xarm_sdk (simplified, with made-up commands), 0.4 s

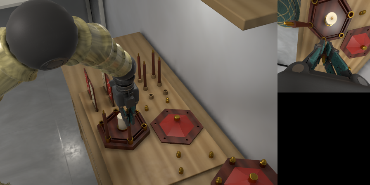R 672 -276 173, -1 0 -100, 97 -23 0, 8. Base. Camera 274 -974 974, 41 64 -65, 81 -58 -5
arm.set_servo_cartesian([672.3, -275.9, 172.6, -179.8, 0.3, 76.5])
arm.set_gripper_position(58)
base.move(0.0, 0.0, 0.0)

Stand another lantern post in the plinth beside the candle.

arm.set_servo_cartesian([672.2, -276.0, 152.9, -179.9, 0.3, 76.5])
arm.set_gripper_position(0)
